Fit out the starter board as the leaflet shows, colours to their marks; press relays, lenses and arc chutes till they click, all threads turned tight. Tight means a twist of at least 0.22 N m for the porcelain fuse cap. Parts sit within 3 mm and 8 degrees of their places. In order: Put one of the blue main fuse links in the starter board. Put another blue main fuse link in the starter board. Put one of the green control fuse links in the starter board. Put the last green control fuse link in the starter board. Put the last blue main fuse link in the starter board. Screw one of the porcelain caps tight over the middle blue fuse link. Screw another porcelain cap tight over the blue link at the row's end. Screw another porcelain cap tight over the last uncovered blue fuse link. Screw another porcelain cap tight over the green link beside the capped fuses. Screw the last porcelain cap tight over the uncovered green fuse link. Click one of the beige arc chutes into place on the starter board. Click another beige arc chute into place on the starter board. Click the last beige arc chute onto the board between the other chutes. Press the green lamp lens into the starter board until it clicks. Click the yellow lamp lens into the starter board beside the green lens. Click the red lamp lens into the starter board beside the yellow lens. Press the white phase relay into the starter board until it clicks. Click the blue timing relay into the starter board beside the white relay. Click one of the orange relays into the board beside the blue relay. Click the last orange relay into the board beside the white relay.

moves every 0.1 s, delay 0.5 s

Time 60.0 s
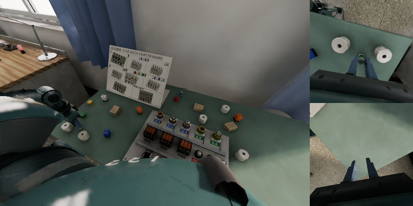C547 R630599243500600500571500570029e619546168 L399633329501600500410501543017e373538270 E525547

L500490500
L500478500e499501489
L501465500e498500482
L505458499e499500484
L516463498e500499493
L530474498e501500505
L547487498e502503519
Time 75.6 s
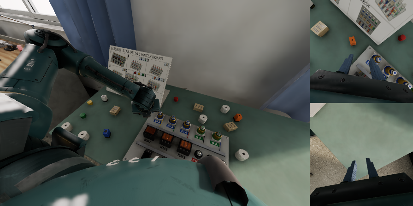C547 R630599243500600500571500570029e619546168 L487617340495589545599499512053e425536332 E525547

L440501481491481495500
L441502482491481494500
L441502482492481494500e471516418
L443502482492482494500e482516422
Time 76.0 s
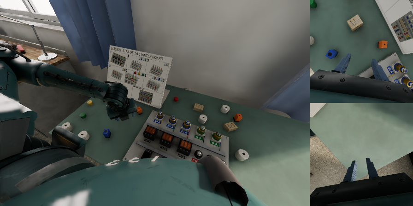C547 R630599243500600500571500570029e619546168 L460618332489595528592499539062e399538317 E525547

L448502484493483494500
L456504487495486494500
L467512491496489496500
L479518494497493497500
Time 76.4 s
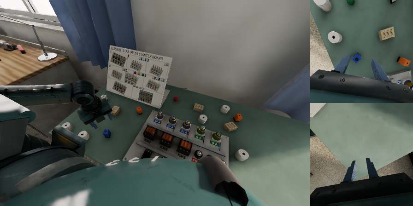C547 R630599243500600500571500570029e619546168 L435618324491599512578499563062e378544287 E525547

L490518497e501503496
L495514499500499500500
L499508500
hold
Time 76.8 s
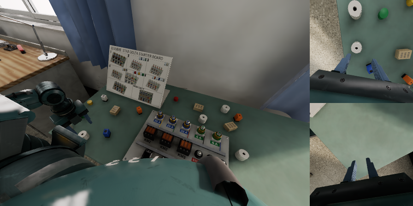C547 R630599243500600500571500570029e619546168 L415619318499600502561499579062e373548258 E525547

hold
hold
hold
L500507500500499500490
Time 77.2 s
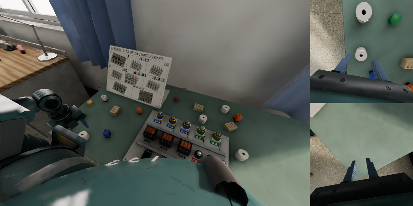C547 R630599243500600500571500570029e619546168 L410626316500600500558500582062e373549255 E525547

L500515500
L499520500
L499521500
L500517500e499494511
L500511500e499492510
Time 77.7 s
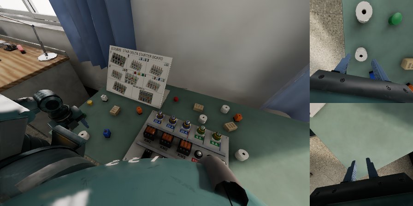C547 R630599243500600500571500570029e619546168 L411626316500600500558500582062e373549255 E525547

L500505500
L500502500
hold
L500500500500500500460
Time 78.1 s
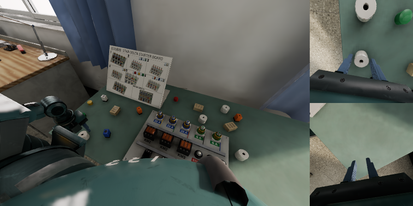C547 R630599243500600500571500570029e619546168 L410635316500600500557500582052e373549258 E525547

L500500500500500500460
L500500500500500500460
L500500500500500500460
hold
hold
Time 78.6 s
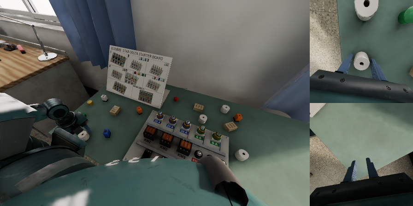C547 R630599243500600500571500570029e619546168 L410637316500600500557500582052e372547261 E525547

L500489500
L500477500
L501465499500499500500e500499483
L504459500500496500500e501502485
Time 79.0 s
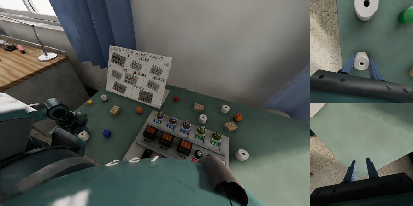C547 R630599243500600500571500570029e619546168 L410637316500600500557500582039e372547261 E525547

L515463503499487500500e499503497
L528474505499477499500e500503516
L541487508499467499500e501502535
L549495509499460500500e503501549
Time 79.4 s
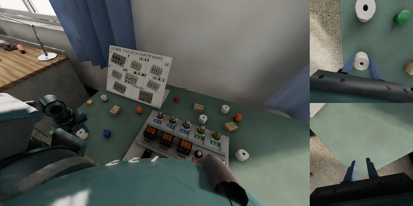C547 R630599243500600500571500570029e619546168 L410631316500600500557500582039e372546259 E525547

L552499510499457500500
L551499510499456499500
L552499509499455499500
L553499509499455499500
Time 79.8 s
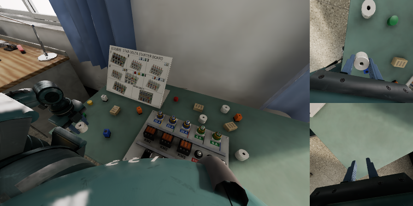C547 R630599243500600500571500570029e619546168 L418617318500600500536500593039e372547258 E525547

L554499510499454499500
L555499511499452499500
L557499511499450499500
L560499511499449499500
